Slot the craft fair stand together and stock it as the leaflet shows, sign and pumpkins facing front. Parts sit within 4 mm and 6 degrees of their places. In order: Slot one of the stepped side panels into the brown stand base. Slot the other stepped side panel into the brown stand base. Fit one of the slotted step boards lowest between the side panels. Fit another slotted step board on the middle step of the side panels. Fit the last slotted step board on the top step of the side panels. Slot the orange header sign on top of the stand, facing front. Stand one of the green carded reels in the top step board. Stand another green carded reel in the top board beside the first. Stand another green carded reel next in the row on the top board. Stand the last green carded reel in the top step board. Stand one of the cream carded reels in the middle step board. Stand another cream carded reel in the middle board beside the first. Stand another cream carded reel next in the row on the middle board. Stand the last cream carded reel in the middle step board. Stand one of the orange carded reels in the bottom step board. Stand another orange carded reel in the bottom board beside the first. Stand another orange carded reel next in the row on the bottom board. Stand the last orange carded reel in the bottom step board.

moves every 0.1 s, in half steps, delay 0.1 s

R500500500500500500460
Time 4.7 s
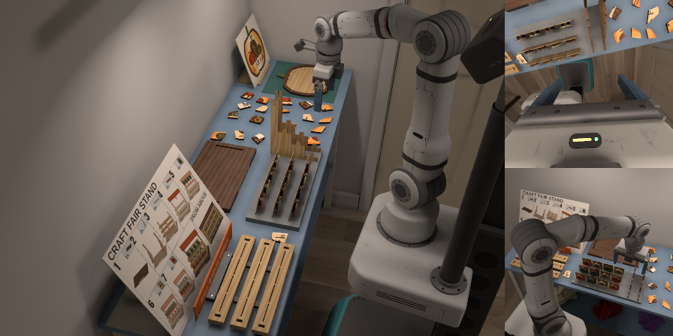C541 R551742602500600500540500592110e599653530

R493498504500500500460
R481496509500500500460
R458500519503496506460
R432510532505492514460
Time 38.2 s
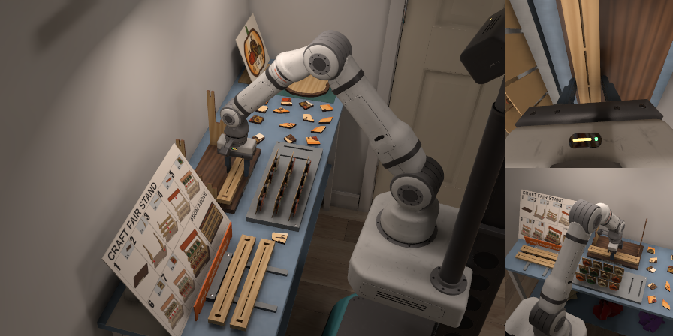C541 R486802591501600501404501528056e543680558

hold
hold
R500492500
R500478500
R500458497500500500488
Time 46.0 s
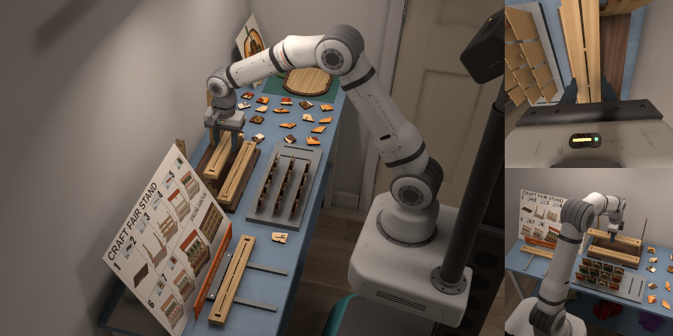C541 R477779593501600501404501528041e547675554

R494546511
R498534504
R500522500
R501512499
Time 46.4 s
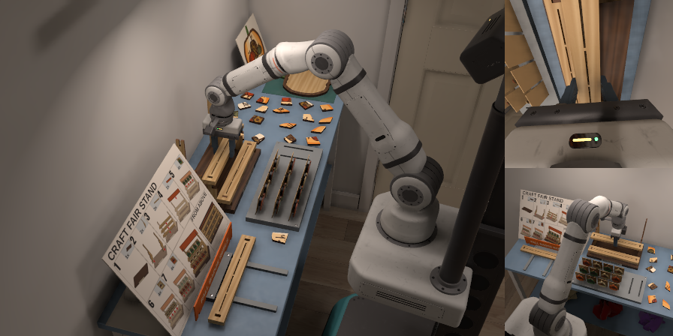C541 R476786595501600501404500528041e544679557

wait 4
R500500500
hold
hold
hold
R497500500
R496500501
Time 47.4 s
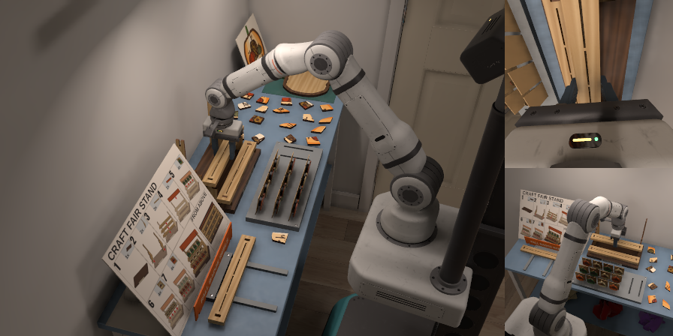C541 R476787595500600501404500528041e544679557

R496502501
hold
R500502500
R501502499
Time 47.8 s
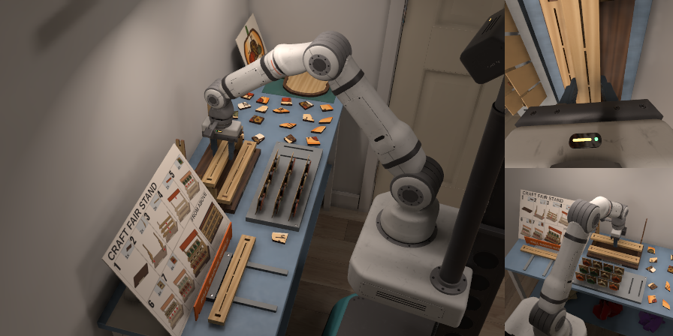C541 R475788595500600501404500528041e543680557

R501504499
hold
R500502500
R500504500
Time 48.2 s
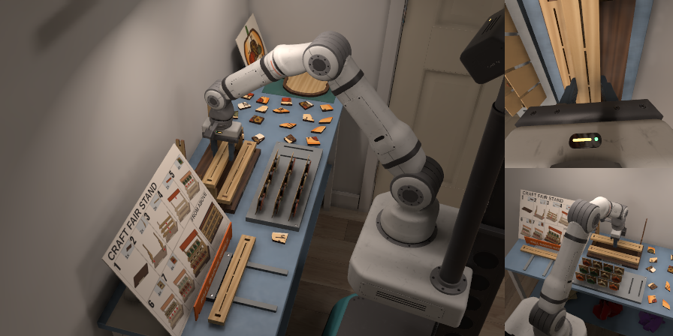C541 R475789595500600501404500528041e543680557

R500506500
R500506500
R500506500
R500506500
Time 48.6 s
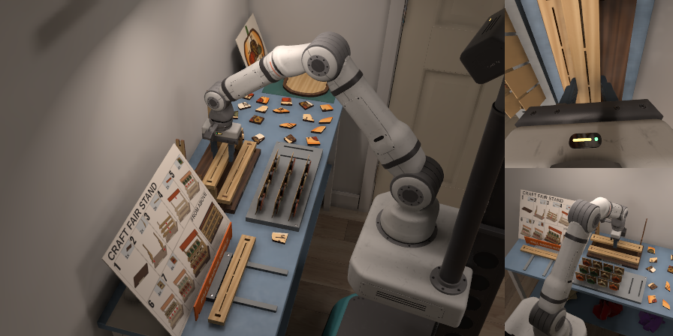C541 R475790595500600501404500528041e542680557

R501508499
R501508499
R500506500
R500504500
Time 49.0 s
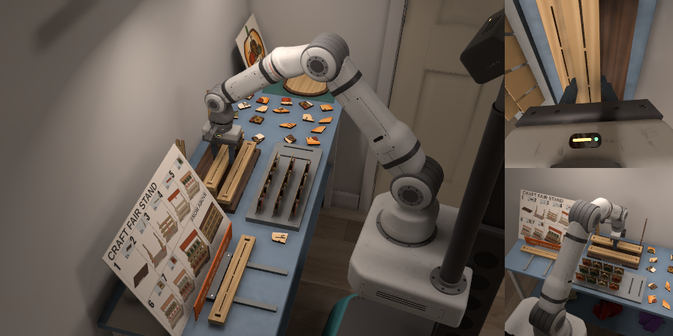C541 R475792595501600501404500528041e542681558

hold
hold
R501500501500500500517
hold
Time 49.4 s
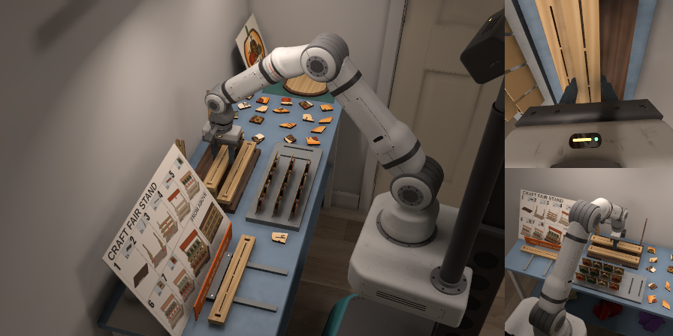C541 R475792595500600501404500528041e542681558

hold
hold
hold
hold
R500492500
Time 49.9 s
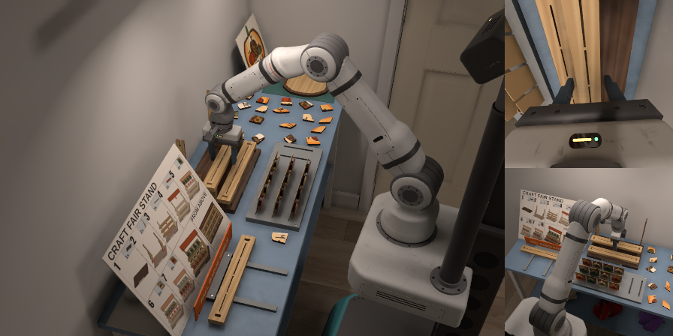C541 R475792595500600501404500528058e542681558

R500480500
R500462497500500500488
R502444490
R502438469
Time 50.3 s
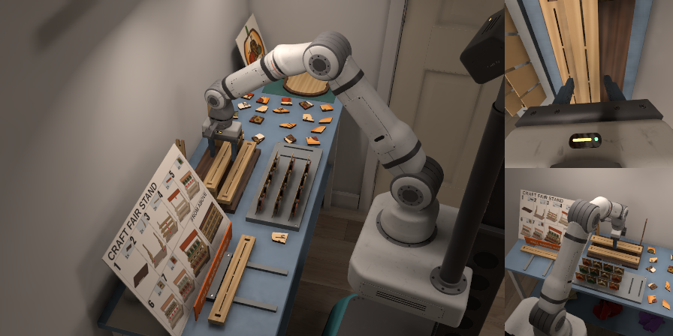C541 R475785594500600501404500528051e544678556

R505446439
R508462413
R510476400
R511486393
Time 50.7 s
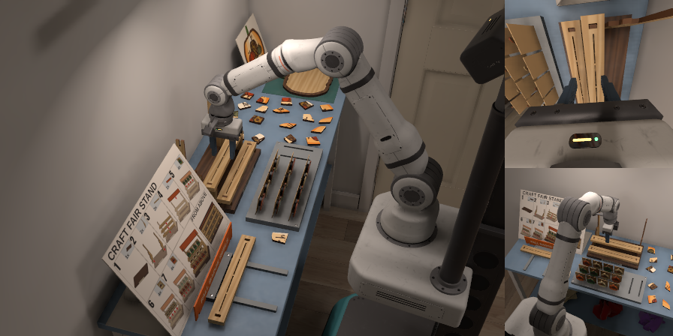C541 R477777578500600502404500528046e550671547

R510494391
R510500389
R512506390
R512508390
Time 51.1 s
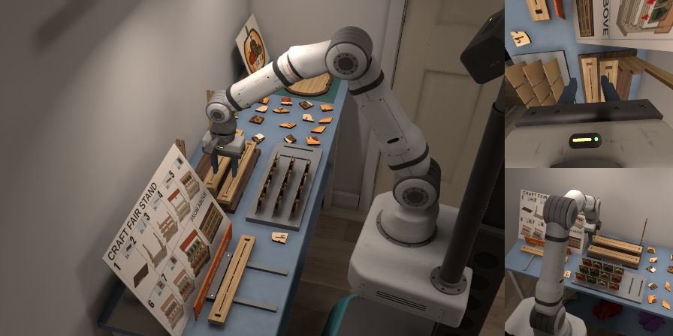C541 R479777556500600502404500528046e553667537

R510510391
R510512391
R510516391
R513518392
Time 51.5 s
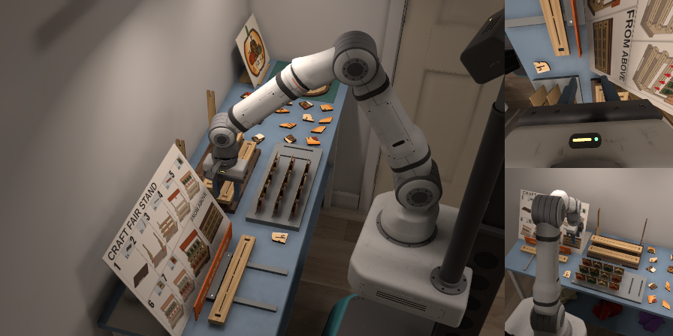C541 R481779533500600502404500528046e554666528

R511520393
R511524393
R510528394
R511536396
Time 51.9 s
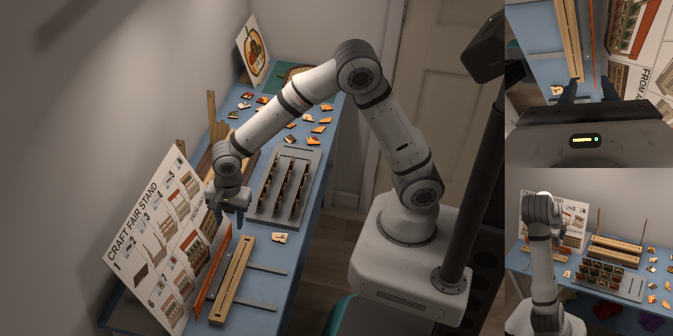C541 R483784511500600502404500528046e553667519

R511542399
R509550414
R505556437
R503554462
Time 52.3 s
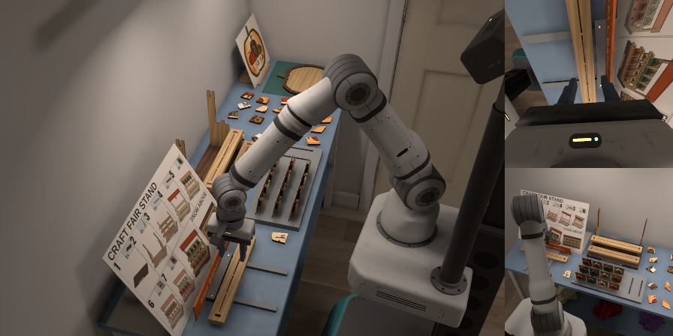C541 R485794494500600502404500528046e548671510

R501542483
R502528496
R501516501
R501508501
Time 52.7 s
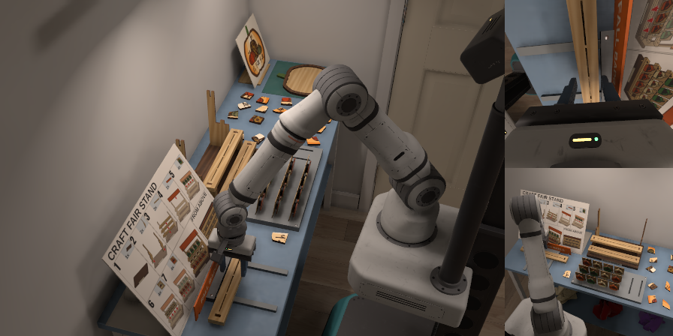C541 R485801492500600501404500528046e544674508

hold
R500500500
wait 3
R500508500
R500518500
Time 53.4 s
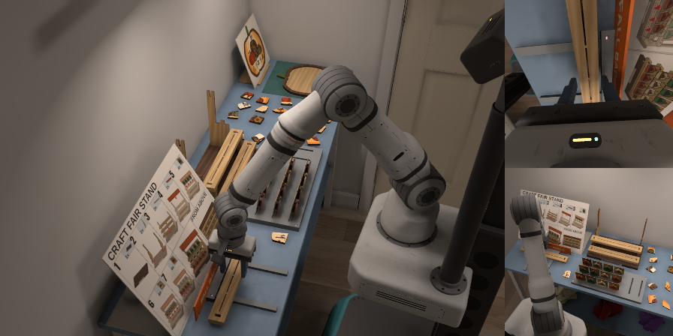C541 R485801492500600501404500528046e543674508

R500522500
R500520500
R500512500
hold
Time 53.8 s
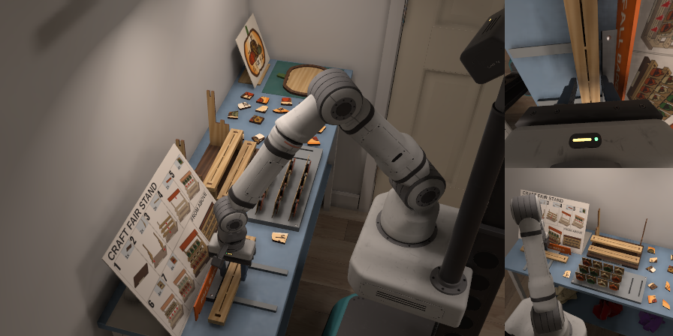C541 R485806492500600501404500528046e541676507

hold
R500500500500500500460
R500500500500500500460
R500500500500500500460
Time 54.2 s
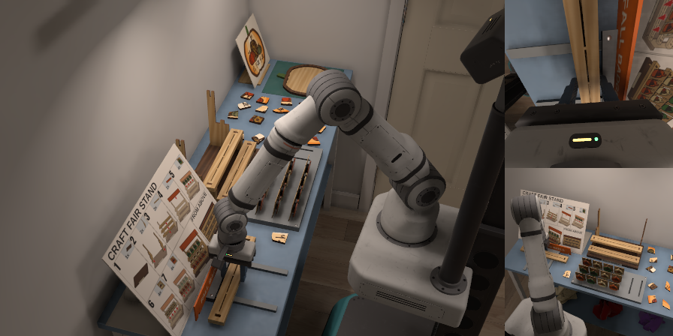C541 R485806492500600501404500528041e541676507

R500500500500500500490
R500500500500500500490
R500500500500500500490
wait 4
R500486503
R500466506
R498436515
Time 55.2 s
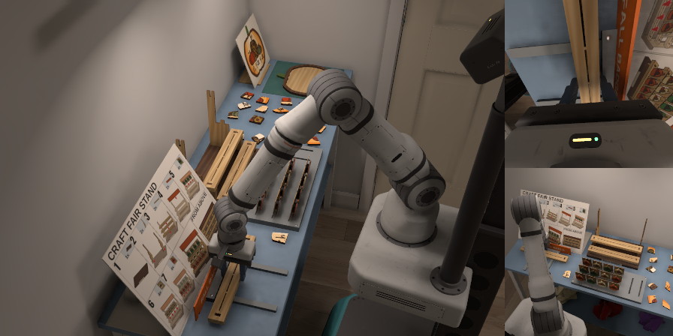C541 R485803492500600501404500528041e543675508

R495416531
R493406549
R491406562
R489412572
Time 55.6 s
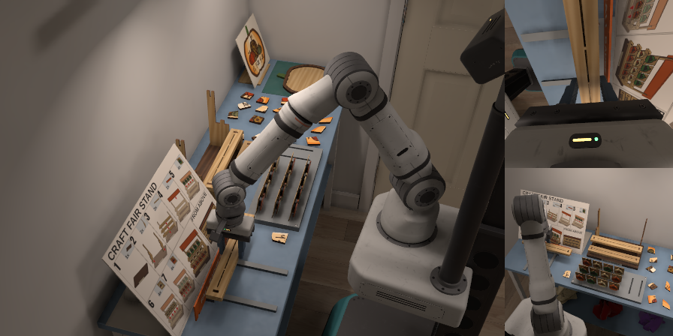C541 R484785501500600501404500528041e553667514

R487416579
R488424586
R488428589
R485434591
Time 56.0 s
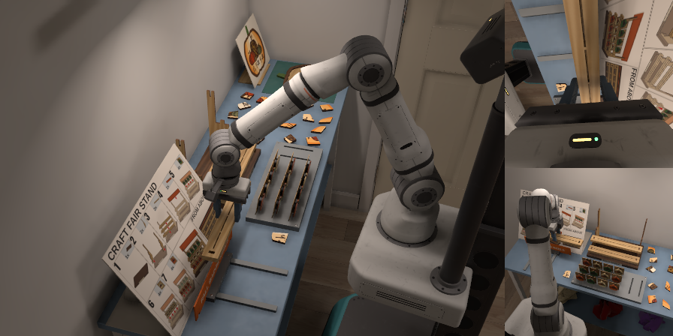C541 R481769518500600501404500528041e560663522

R484438595
R483442598
R483446601
R482452602
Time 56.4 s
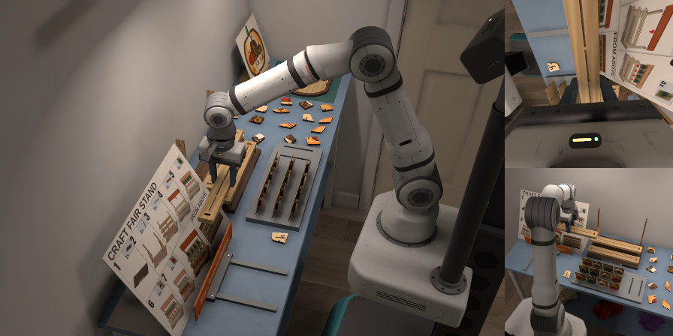C541 R478757538500600501404500528041e562662529

R480458604
R479464605
R479468608
R477476609
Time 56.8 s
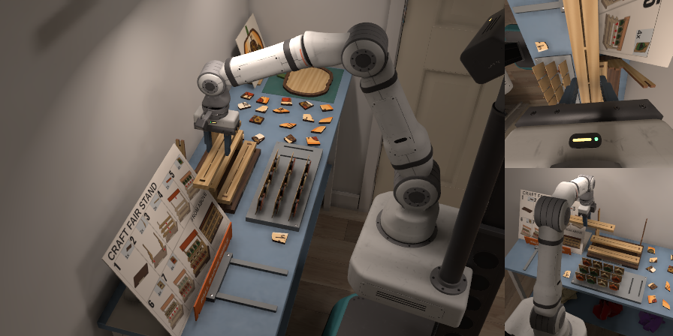C541 R474749560500600501404500528041e559664536

R476484611
R476494611
R476506611
R476524605
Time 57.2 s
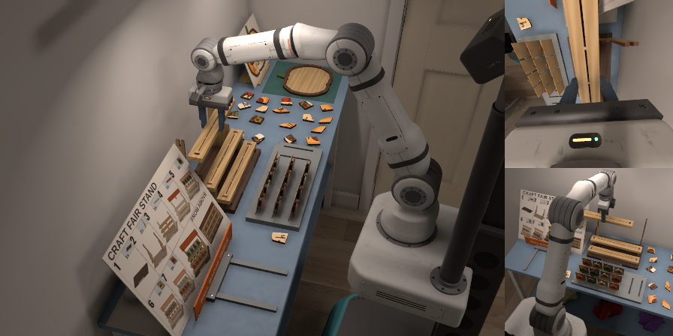C541 R469747583500600501404500528041e552670546

R477542594
R482562567
R491576538
R496582514
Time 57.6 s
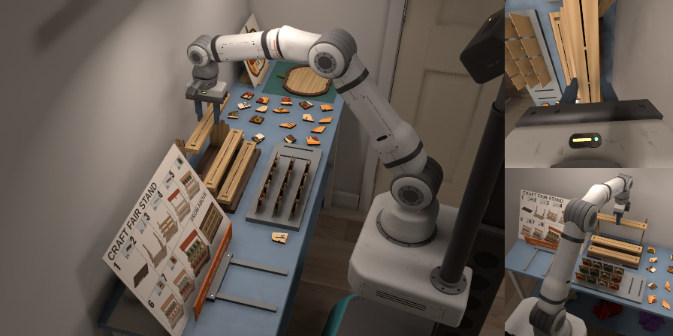C541 R466757597501600501404500528041e546676554

R500580503
R501564499
R500542497
R500522497
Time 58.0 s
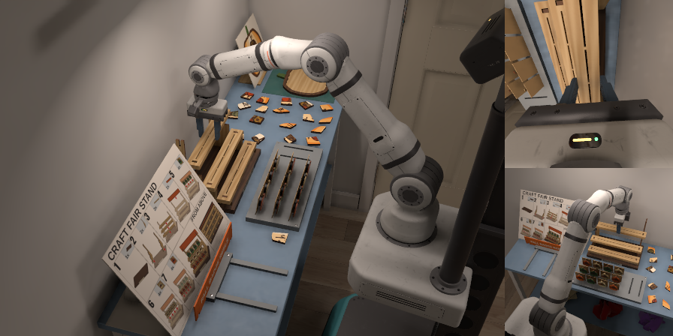C541 R465772598500600501404500528041e541681557

R500514500
R500508500
hold
hold
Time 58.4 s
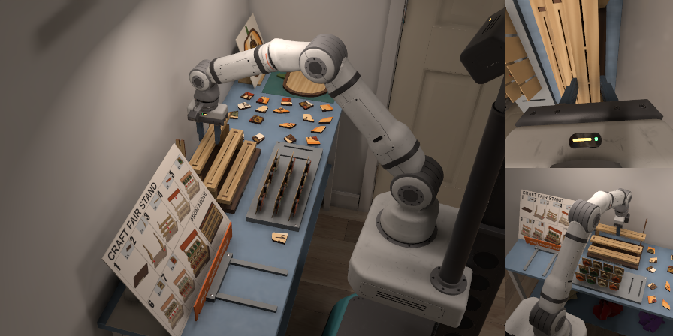C541 R465775598500600501404500528041e541682557

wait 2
R499500501
R496500501
R497502500
R499502499
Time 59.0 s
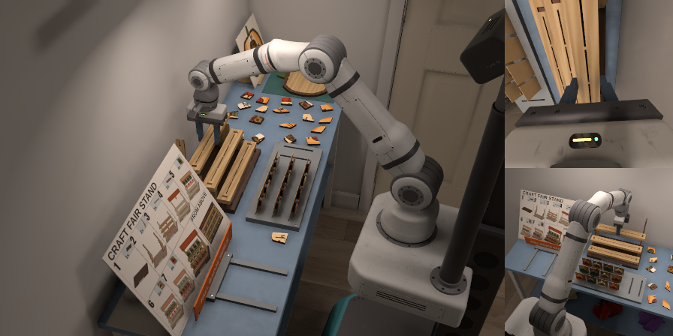C541 R465775598500600501404500528041e540682557

R500502500
R500502500
R500502500
R500502500
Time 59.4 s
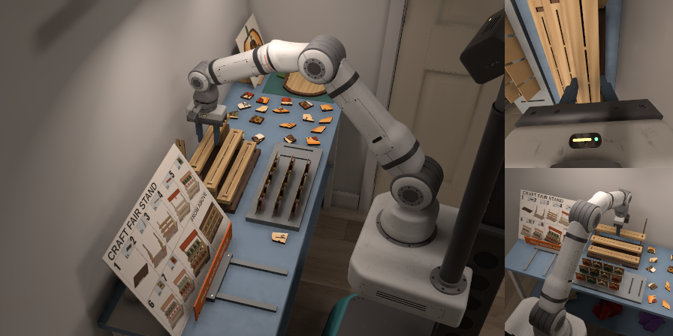C541 R465776598500600501404500528041e540682557

R500502500
R500504500
R501504499
R501506499
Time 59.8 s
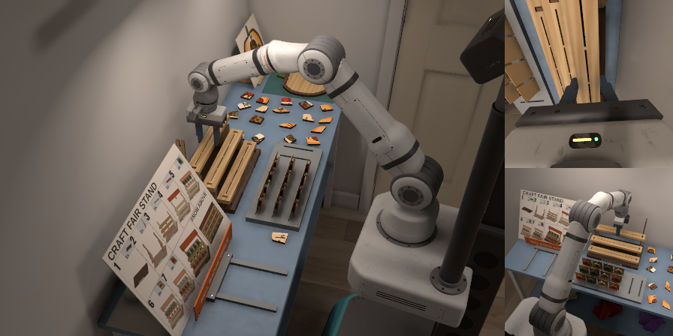C541 R465777598500600501404500528041e540683557

R500506500
R500508500
R500508500
R501508499
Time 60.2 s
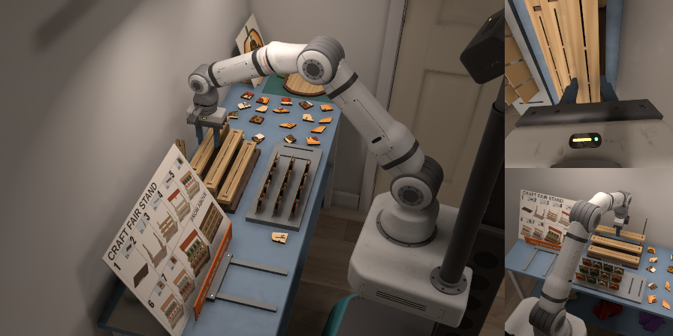C541 R465778598500600501404500528041e539683558

R501506499
R500504500
hold
hold
hold
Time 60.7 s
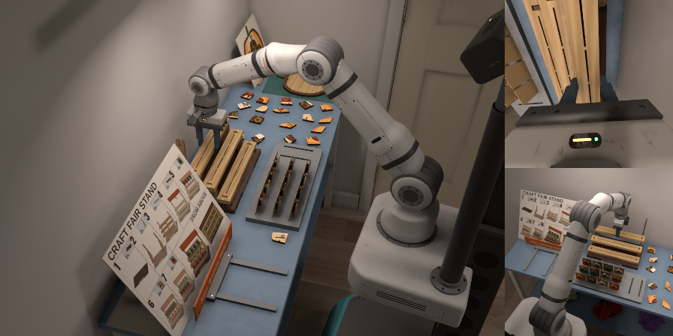C541 R465779598500600501404500528041e539683558

R501500501500500500517
hold
hold
hold
hold
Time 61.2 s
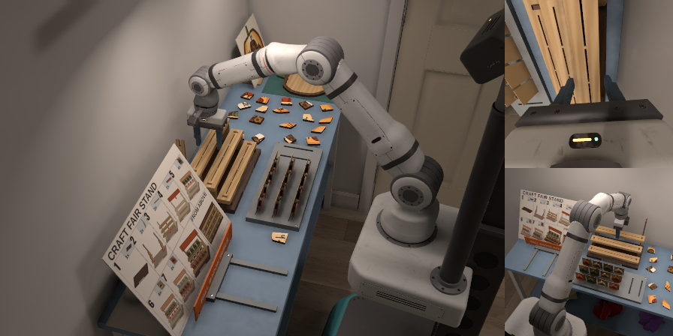C541 R465779598500600501404500528058e539683558

hold
R501492499
R501478499
R501462489500500500467
R501450475
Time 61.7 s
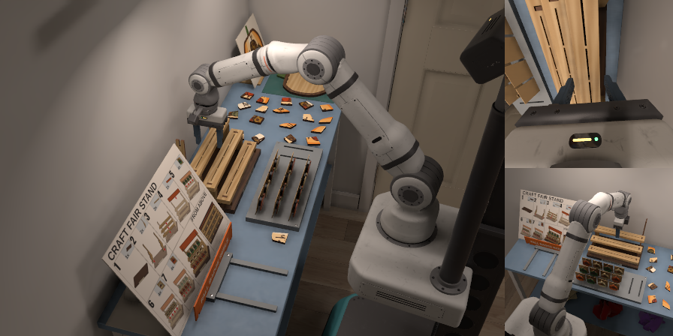C541 R465776597500600501404500528058e540682557

R503450446
R507460418
R508474398
R509486390
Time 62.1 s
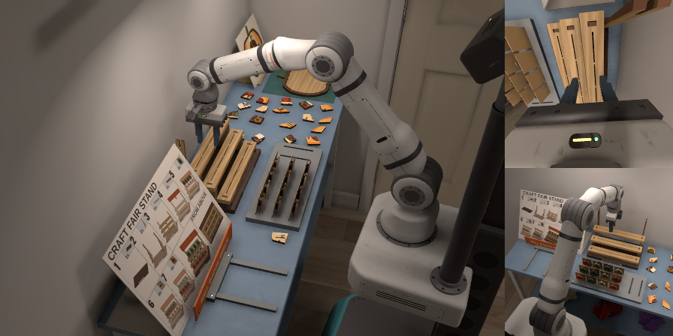C541 R466767582500600502404500528031e545675548

R507494389
R509498387
R510504389
R510508389
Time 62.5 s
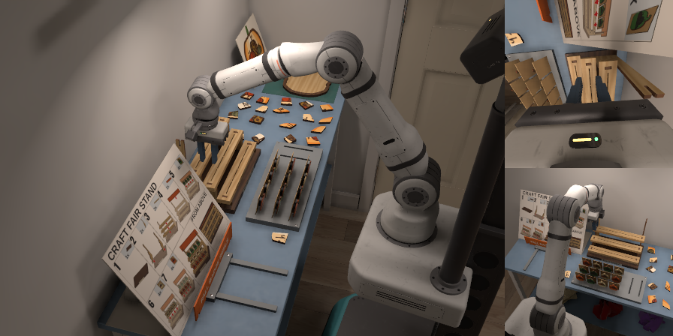C541 R468767559500600502404500528025e548670538

R509510390
R509512390
R509516390
R510520389
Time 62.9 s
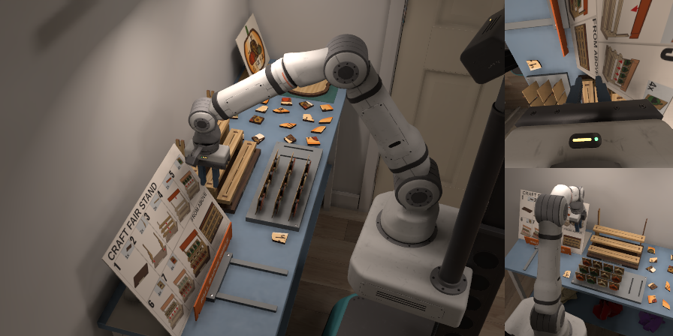C541 R469770537500600502404500528025e550668529

R509522390499500501500
R510526391
R510532394
R508540396
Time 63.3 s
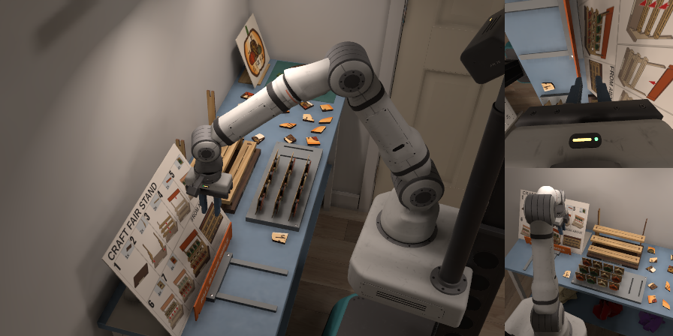C541 R471775514500600502404499528025e549669520

R508546404
R507554418
R506554441
R502546466
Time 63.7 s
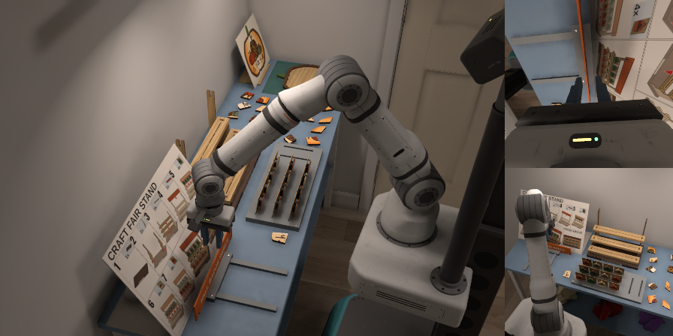C541 R472786497500600502404499528025e545673512

R501534486
R502522496
R501514499
hold
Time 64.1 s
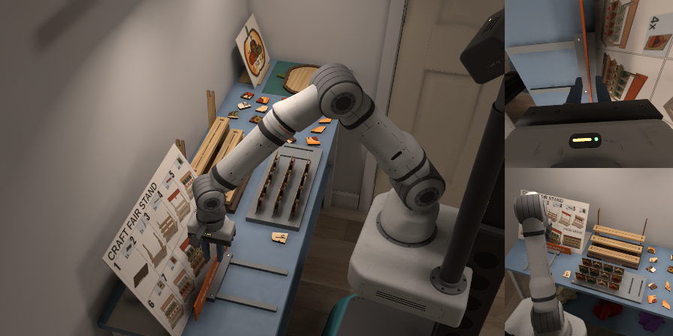C541 R472791495500600501404499528025e542675510

hold
hold
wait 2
R500506500
R500514500
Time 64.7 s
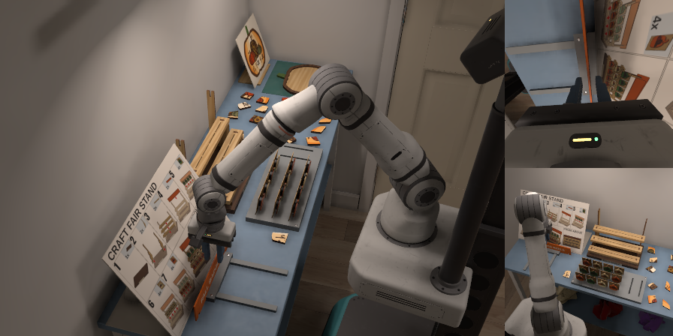C541 R472792495500600501404499528025e542675510

R500526500
R500532500
R500528500
R500520500
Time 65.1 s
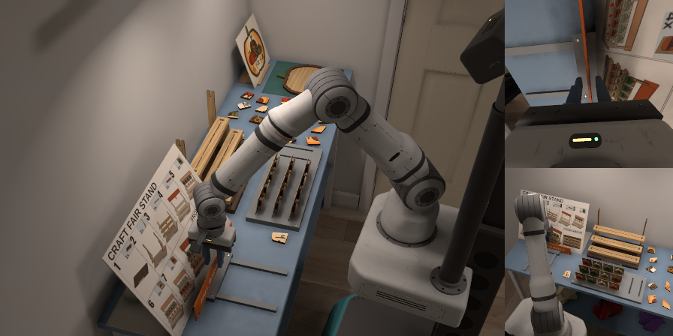C541 R472797495500600501404499528025e540677510

R500510500
hold
hold
R501500501500500500475
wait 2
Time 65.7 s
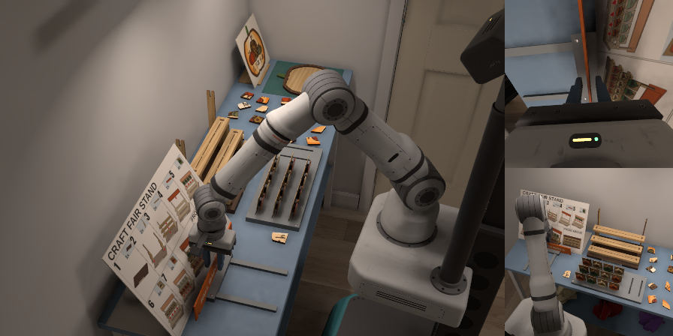C541 R472799495500600501404499528025e538678510

hold
hold
hold
hold
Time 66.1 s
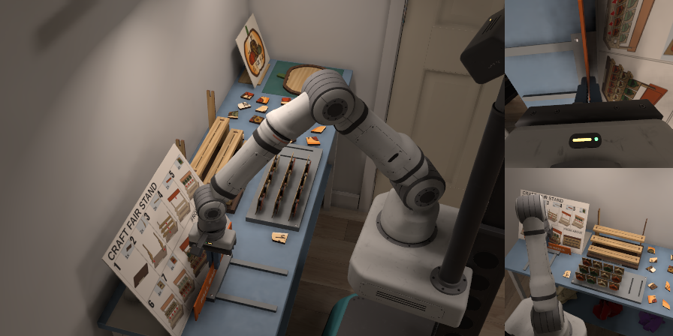C541 R472799496500600501404499528003e538678510

hold
R500492500
R500484500
R500478500
R500476500
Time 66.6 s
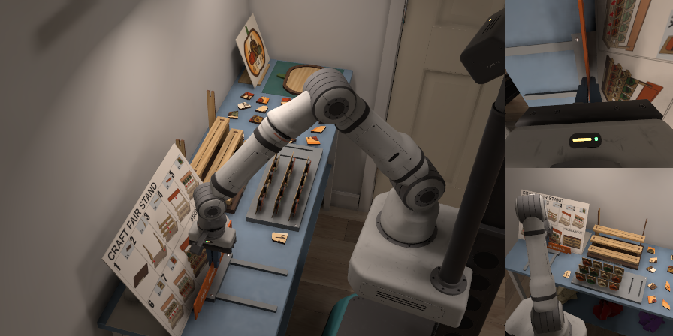C541 R472797496500600501404499528003e539677510

R501462507
R500446518
R503430543
R505422565
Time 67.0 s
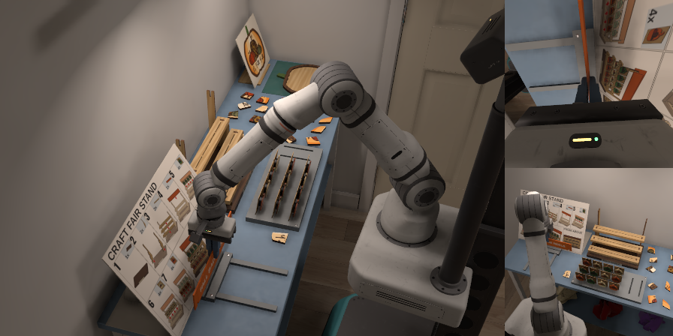C541 R473786500499600501404499528003e545672513

R505422584
R504426591
R499432592
R496434595
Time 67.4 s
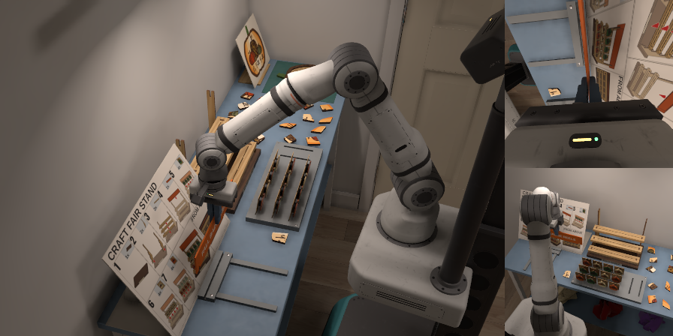C541 R473773515499600501404499528003e551667520

R493436597
R492440599
R489442599
R488444600
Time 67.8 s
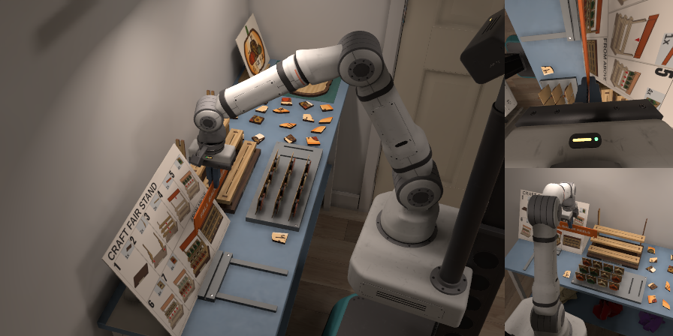C541 R472759537500600501404499528003e557664529

R485446600
R483448601
R480450601
R479450602
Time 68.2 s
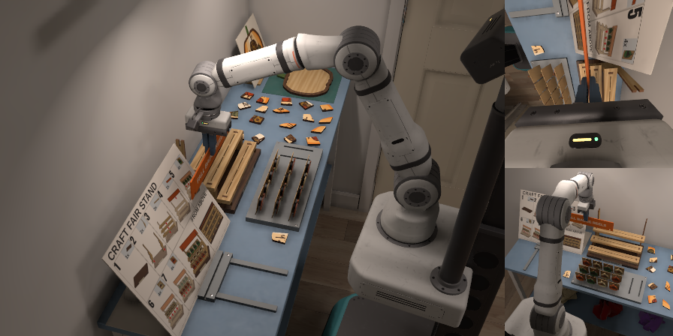C541 R469748558500600501404500528003e555666536

R476454602
R475458603
R473462605
R470466605
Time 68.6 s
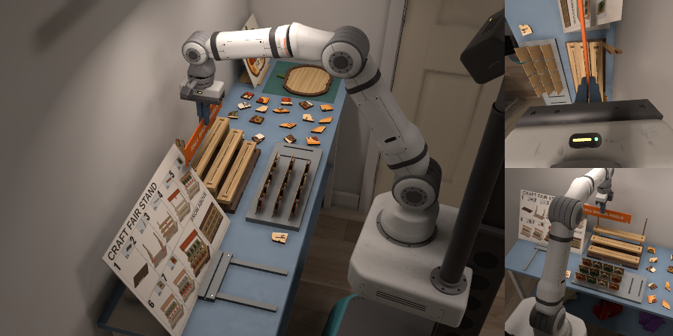C541 R464738579500600501404500528003e549671546

R469478600500500500500
R468490590
R477506567
R485518540
